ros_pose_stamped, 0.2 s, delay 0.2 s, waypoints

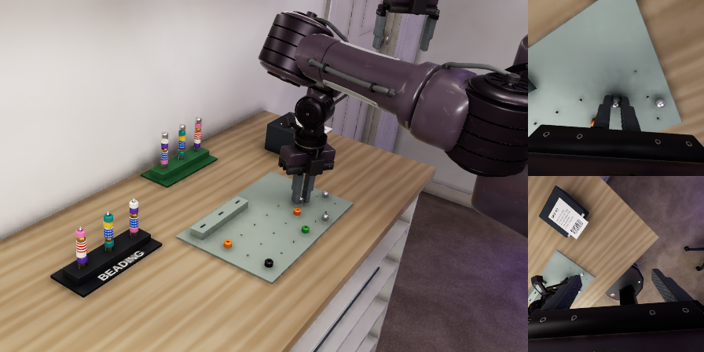R 555 -231 1209, 0 0 -100, -43 -90 0, 110. L 523 53 901, 0 0 -100, -24 -97 0, 14. Base. Camera -205 831 1509, 65 -59 -47, -62 -77 11
right_pose: {position: {x: 0.5555, y: -0.2309, z: 1.2087}, orientation: {x: -0.976, y: 0.218, z: 0.001, w: 0.001}}
right_gripper: {position: 0.1100}
left_pose: {position: {x: 0.5227, y: 0.0529, z: 0.9007}, orientation: {x: 0.992, y: -0.123, z: 0.000, w: 0.001}}
left_gripper: {position: 0.0145}
base: {forward: 0.0000, left: 0.0000, turn_left: 0.000}

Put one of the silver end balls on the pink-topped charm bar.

right_pose: {position: {x: 0.5556, y: -0.2304, z: 1.2087}, orientation: {x: -0.976, y: 0.218, z: 0.001, w: 0.000}}
left_pose: {position: {x: 0.5227, y: 0.0529, z: 0.9207}, orientation: {x: 0.992, y: -0.123, z: -0.001, w: -0.003}}
left_gripper: {position: 0.0005}
base: {forward: -0.0002, left: -0.0005, turn_left: 0.000}
